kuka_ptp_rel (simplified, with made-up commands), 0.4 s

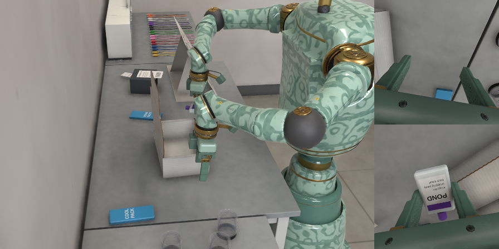R joints 90 35 -96 110 111 -99 124, 433 -127 116, 0 0 -100, 31 95 0, 45. L joints 91 51 -97 107 106 -91 85, 477 243 115, 8 -1 -100, 0 100 -1, 80. Torso joints 328. Base. Camera 634 1217 856, -10 -85 -51, -99 11 1

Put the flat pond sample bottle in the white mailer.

R: PTP_REL {A1 -1.34, A2 -17.43, A3 3.43, A4 -22.81, A5 2.30, A6 -2.84, A7 -22.61}
R: GRIP(40.5)
L: PTP_REL {A1 -0.03, A2 0.16, A3 0.02, A4 0.08, A5 -0.02, A6 0.04, A7 -0.09}
